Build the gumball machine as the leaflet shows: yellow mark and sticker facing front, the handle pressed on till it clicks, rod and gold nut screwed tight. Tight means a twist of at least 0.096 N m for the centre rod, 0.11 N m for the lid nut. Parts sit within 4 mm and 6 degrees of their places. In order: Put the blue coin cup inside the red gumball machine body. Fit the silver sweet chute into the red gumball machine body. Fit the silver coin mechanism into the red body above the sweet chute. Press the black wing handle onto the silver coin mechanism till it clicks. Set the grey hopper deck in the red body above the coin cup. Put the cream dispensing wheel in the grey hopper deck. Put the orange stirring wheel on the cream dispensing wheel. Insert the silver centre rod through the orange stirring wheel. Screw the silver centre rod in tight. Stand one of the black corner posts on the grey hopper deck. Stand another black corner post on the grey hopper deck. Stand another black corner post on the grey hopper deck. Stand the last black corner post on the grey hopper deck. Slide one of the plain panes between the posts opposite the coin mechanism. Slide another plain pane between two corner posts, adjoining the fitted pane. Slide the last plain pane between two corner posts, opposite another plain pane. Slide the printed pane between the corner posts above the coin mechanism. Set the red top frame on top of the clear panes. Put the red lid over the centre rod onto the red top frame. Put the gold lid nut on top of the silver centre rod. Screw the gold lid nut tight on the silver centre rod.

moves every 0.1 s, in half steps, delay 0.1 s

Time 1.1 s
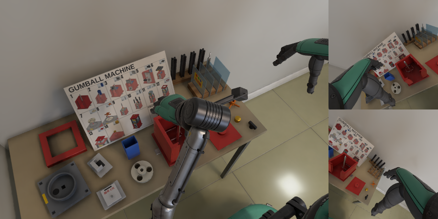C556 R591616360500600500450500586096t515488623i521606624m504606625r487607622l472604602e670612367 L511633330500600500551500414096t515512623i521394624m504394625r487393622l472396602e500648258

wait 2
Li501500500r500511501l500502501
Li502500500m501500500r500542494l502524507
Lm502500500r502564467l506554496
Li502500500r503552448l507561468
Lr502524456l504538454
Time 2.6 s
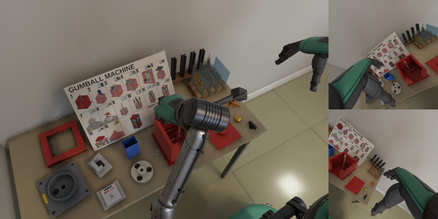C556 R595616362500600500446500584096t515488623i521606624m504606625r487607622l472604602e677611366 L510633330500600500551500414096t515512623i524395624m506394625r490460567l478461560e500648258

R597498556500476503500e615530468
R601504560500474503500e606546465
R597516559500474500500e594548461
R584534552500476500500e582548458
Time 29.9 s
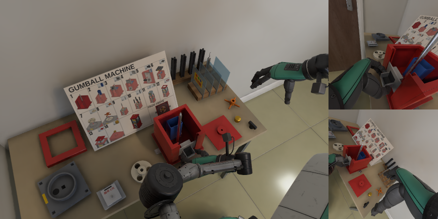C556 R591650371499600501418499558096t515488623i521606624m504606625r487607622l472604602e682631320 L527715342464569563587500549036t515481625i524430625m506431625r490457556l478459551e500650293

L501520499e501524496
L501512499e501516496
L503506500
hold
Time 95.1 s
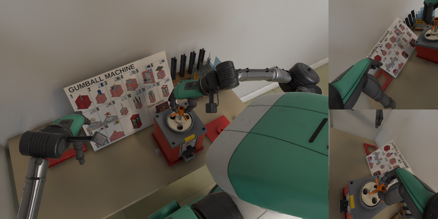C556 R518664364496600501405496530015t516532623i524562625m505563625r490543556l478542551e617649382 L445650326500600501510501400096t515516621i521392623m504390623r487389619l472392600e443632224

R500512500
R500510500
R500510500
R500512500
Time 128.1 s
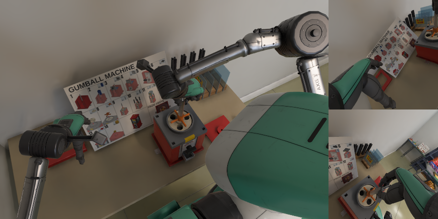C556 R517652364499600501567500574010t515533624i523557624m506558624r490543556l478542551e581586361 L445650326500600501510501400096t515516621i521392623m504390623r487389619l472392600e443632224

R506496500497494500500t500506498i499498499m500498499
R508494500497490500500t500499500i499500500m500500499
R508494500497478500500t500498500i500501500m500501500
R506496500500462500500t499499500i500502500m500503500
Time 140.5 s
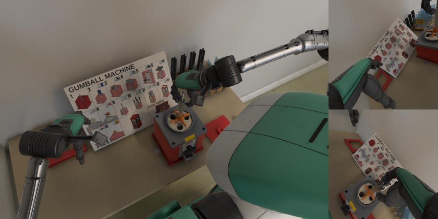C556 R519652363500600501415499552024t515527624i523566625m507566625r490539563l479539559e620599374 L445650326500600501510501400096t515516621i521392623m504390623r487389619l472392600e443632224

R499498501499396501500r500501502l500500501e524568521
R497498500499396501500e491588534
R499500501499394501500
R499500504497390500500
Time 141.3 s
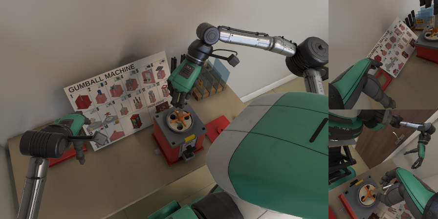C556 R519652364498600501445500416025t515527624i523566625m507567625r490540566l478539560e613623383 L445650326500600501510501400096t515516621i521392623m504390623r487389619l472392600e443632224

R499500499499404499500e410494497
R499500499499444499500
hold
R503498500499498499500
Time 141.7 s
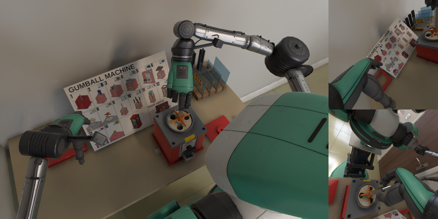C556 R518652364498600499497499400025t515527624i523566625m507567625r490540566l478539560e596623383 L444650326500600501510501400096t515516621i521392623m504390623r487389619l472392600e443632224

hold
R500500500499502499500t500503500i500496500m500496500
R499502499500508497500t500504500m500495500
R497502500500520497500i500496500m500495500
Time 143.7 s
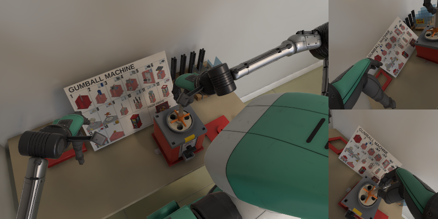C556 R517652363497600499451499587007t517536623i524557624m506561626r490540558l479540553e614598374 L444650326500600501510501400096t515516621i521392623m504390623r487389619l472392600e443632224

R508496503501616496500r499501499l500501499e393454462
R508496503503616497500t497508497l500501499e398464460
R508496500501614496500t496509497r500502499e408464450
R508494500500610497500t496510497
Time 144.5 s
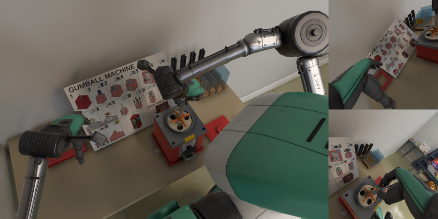C556 R517652364498600501567501575009t516533624i524555624m506558625r490543556l478541551e582586362 L444650326501600501510501400096t515516621i521392623m504390623r487389619l472392600e443632224

Rt498508498i499499500m500497499
R509494497499496496500t499503499i500499500m500499499
R511494497499488496500t500499500i500499500m499500500e510492496
R511494497499474496500i500501500m500501500
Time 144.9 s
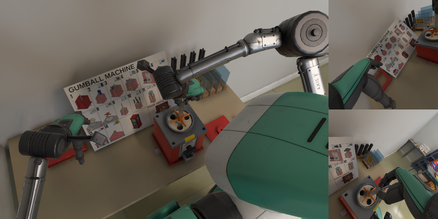C556 R518652364499600501565500576010t516532624i524557625m506558625r490543556l478541551e582586362 L444650326501600501510501400096t515516621i521392623m504390623r487389619l472392600e443632224

R509496497499458499500t499499499m500503500
R506498497499430499500t499499499i500502499m500504500
R504500499500404500500t499497499i500505499m500506500r500499501l500500501e573504523
R504500499501390499500t499497500i500507499m500506500r500498504l500500503
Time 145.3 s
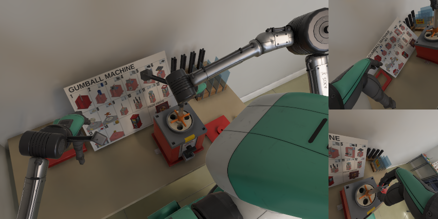C556 R519652364500600500532500595016t516529624i524560625m506561625r490543556l478541551e588585363 L445650326500600501510501400096t515516621i521392623m504390623r487389619l472392600e443632224

R501498499501386499500t499499501i500507501l500499503
R500500497500388500500i500504501r500498506l501498505e604542535
R500500497501388501500i500501501m500501501r500500504l500499503
R501500499501388501500r500500504l500500503
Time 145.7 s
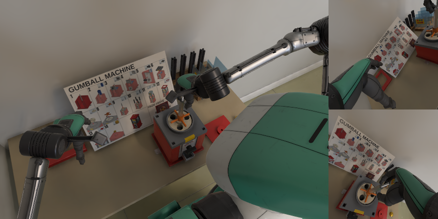C556 R519652363500600500455499589024t515527625i524567625m506566625r490541561l478540555e608591370 L445650326500600501510501400096t515516621i521392623m504390623r487389619l472392600e443632224

R500500500501388501500r500500503l500500502e586570522
R501500501501390501500
R501498501501394501500r500500502
R500498503500396503500r500500501l501500501
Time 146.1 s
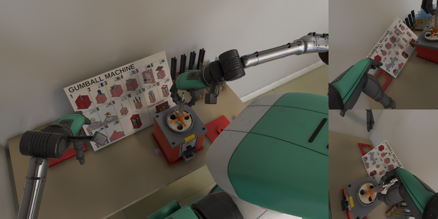C556 R519652363499600502405499531024t515528625i524567625m506567626r490541565l478540558e625604375 L445650326500600501510501400096t515516621i521392623m504390623r487389619l472392600e443632224

R499498501499398501500e493568527
R499498501499396501500
R499500501500392500500l500499501
R499500501500388500500e429528522
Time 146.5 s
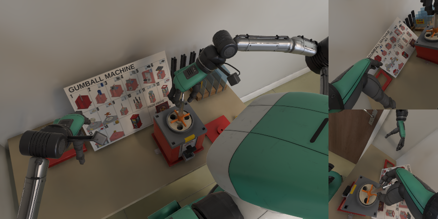C556 R519652364498600501409499458024t515528625i524567625m506567626r490541566l479540559e624617380 L445650326500600501510501400096t515516621i521392623m504390623r487389619l472392600e443632224

R500498500497388500500
R501498499497388500500
R501500499500388500500e395510505
R500500500501412499500
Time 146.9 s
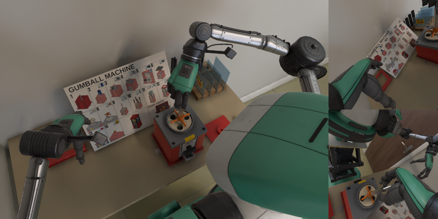C556 R519652364497600499467498406024t515528625i524567625m506567626r490541566l479539560e608623384 L445650326500600501510501400096t515516621i521392623m504390623r487389619l472392600e443632224

R499498499500454497500
hold
hold
hold
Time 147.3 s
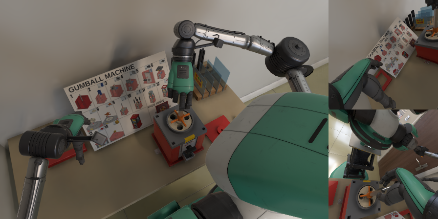C556 R519652364498600498497498400024t515528625i524567625m506567626r490541566l479539560e596623383 L445650326500600501510501400096t515516621i521392623m504390623r487389619l472392600e443632224

hold
R497502500501504499500t500504500i500497500m500496500
R493504501504508499500t500506500i500495500m500494500
R496502501501512499500i500495500m500494500
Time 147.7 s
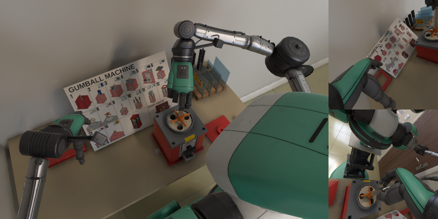C556 R518652364499600499495499400021t515529625i524565625m506565626r490541566l479539560e596623383 L445650326500600501510501400096t515516621i521392623m504390623r487389619l472392600e443632224

R500500500500518500500t500505500i500495500m500494500
R501500499500530500500t500500499i500495500m500494500
R501500499500546500500i500495500m500499499e544494502
R500500500500566500500i500494500
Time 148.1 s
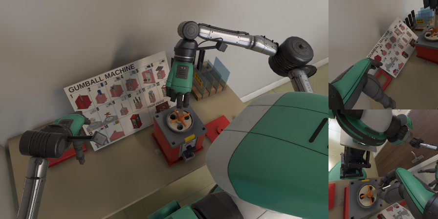C556 R518652364499600500478500403013t515531625i524559626m506559627r490541566l479539560e599623384 L445650326500600501510501400096t515516621i521392623m504390623r487389619l472392600e443632224

R500500503501586501500i500494500m500500499
R501500501501596501500i500494500e585482489
R501500501500598500500t500504499i499497499m500497499
R501500501499598501500t501513496i498494496m500492496r500500498l500501498
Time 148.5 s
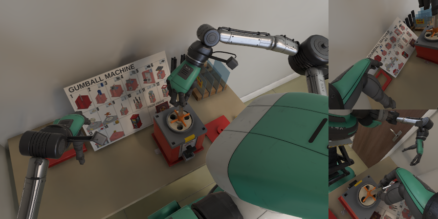C556 R518652364500600501426500433011t515532624i525553626m506561626r490541566l479539560e614621383 L445650326500600501510501400096t515516621i521392623m504390623r487389619l472392600e443632224

R501500501499600501500t502521493i497491495m499487494r500500497l501500497e555462476
R501498501501600501500t503521492i497491495m499487494l501501497
R501498501501598501500m499486494r500500497l501501497
R501498501501598501500t502519493i497490496r500500497
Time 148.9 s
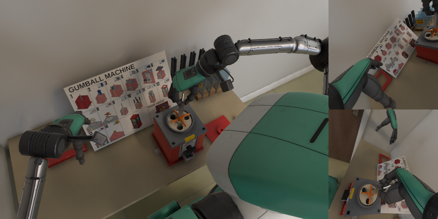C556 R518653363500600500400500497006t515536623i524553625m506561626r490540563l479539557e625613379 L445650326500600501510501400096t515516621i521392623m504390623r487389619l472392600e443632223

R500498503500600500500l500500498e478442483
R501498504500600500500i497488495m500485493r500500497l500500498
R504498504501596499500
R504498504501580499500r500501497l500501498
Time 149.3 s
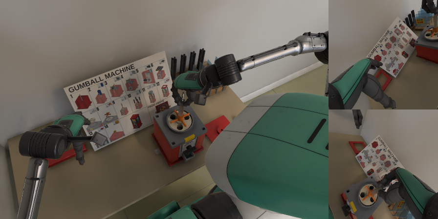C556 R517652363498600499422499562006t515536623i524553625m506561626r490540559l479540554e621603375 L444650326500600501510501400096t515516621i521392623m504390623r487389619l472392600e443632224

R506498506501560499500e451458484
R507496504501540499500
R504500501500492500500r499501499l500501498
hold
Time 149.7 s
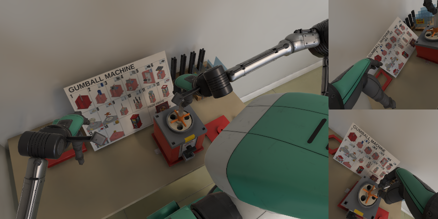C556 R517652363498600500450499586006t515536623i524553625m506561626r490541557l479541552e611595373 L444650326501600501510501400096t515516621i521392623m504390623r487389619l472392600e443632224

hold
Rm499486494r500501499
hold
R504498501500502500500t500515495i498491497m500489496
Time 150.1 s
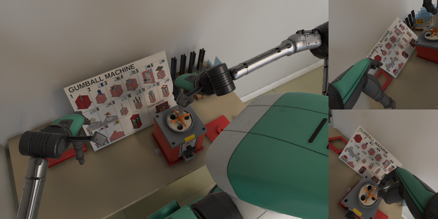C556 R517652363498600499442499581006t516536623i524553625m505560625r490542556l478542551e613596374 L444650326501600501510501400096t515516621i521392623m504390623r487389619l472392600e443632224

R504498501500516500500t500505499i499497499m501497499
R506496503500532500500t501500500i500501500m501500500r500499501
R504496504500552497500t500501500i499500500
R504496504500568497500
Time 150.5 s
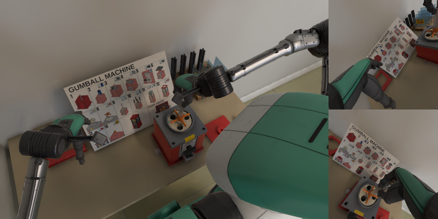C556 R517652363497600499455499589009t516535624i524555626m506562626r490542556l478542551e611595373 L445650326500600501510501400096t515516621i521392623m504390623r487389619l472392600e443632224

R504496504499580499500i499498499e428468475
R506498506500584500500i499497499
R506498506501586499500
R504498504500588497500t499503498i499496498e430474463
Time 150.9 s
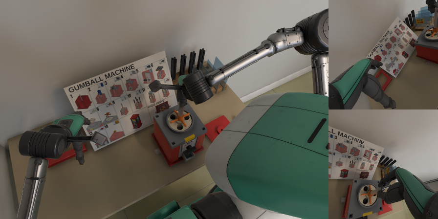C556 R517652364496600500510501599010t516533624i524555626m506560626r490542557l478542551e597589369 L444650326500600501510501400096t515516621i521392623m504390623r487389619l472392600e443632224

R504498504499588499500t499505498m500499500e437472456
R506496503500582500500
R504496501501552499500t499503499i500499500m500499499r500499509l501497509
R504498501500520497500t500507499i499499500m500497499r500499508l501497508
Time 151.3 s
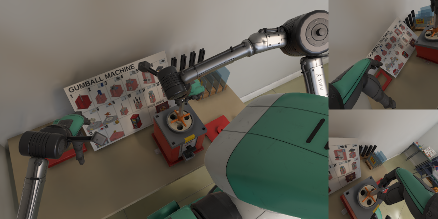C556 R517652364496600501564501577011t515531624i524554625m506559626r490542557l478542551e584585362 L444650326500600501510501400096t515516621i521392623m504390623r487389619l472392600e443633224

R504498501t501511498i499497499m500495498r500500503l500499504
Rr500500497l500501498
Rr500500498l501500498
R506498497497494497500t501507498i500501500m500500499l501500500
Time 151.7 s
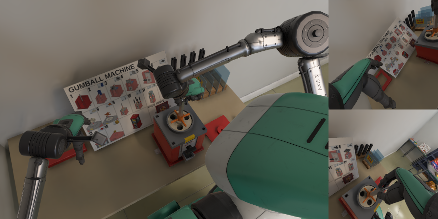C556 R517652364497600501567501575009t515531625i523553625m506557625r490541562l479540556e582586361 L445650326500600501510501400096t515516621i521392623m504390623r487389619l472392600e443632224

R507498496497486497500t501501499i501508501m500505500r500500502l500500502
R507498496497472497500t500497500i501510501m500509501r500499503l500499502
R506498497500454497500t499496500i501510500m500508501r500499503l500500502e528494506
R504500499499426499500i499507500r500500502l500500502
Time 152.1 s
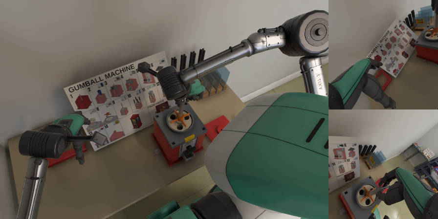C556 R518652364499600500556501583019t516529625i524562626m506563625r490540564l479539558e584586362 L445650326500600501510501400096t515516621i521392623m504390623r487389619l472392600e443632224

R501500499499402499500r500500502e575504525
R501502499500392500500i499501500
R501500499501390501500e600528533
R501500499501388501500
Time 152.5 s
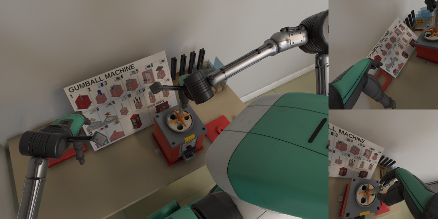C556 R519652364500600500490500599024t515527625i523566625m506566625r490540566l479539559e598587367 L445650326500600501510501400096t515516621i521392623m504390623r487389619l472392600e443632224

R500500497500388500500e602556532
R500502497500390500500
R500500500499390501500
R500498500499392501500e566568519
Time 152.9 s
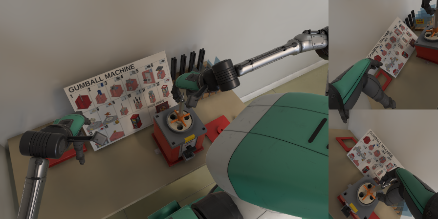C556 R519652363500600501421499562024t515527625i524566625m506566625r490540566l479539559e618597373 L445650326500600501510501400096t515516621i521392623m504390623r487389619l472392600e443632224

R500498503500396503500
R499500501499398501500e513570524
R499500501499396501500
R499500501497392500500
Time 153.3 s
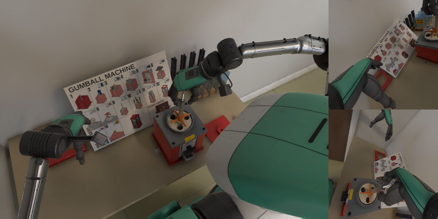C556 R519652364500600502400500492025t515527625i524566625m506566625r490540566l479539559e626611377 L445650326500600501510501400096t515516621i521392623m504390623r487389619l472392600e443632224

R497498503497390500500
R499498501497388500500e423530522
R501498499497388500500
R500498497497386500500
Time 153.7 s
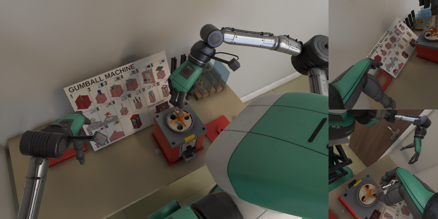C556 R519652364498600502436500423024t515527625i524566625m506566625r490540566l479539559e616621383 L445650326500600501510501400096t515516621i521392623m504390623r487389619l472392600e443632224

R499500499499388499500e393508502
R499500499499420499500
R500498497499464499500
hold
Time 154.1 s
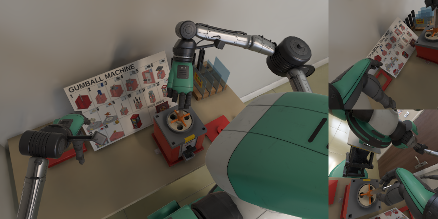C556 R518652364497600500496500400024t515527625i524566625m506566625r490540566l479539559e598623384 L445650326500600501510501400096t515516621i521392623m504390623r487389619l472392600e443632224

R501498499500498497500
hold
hold
R500500500
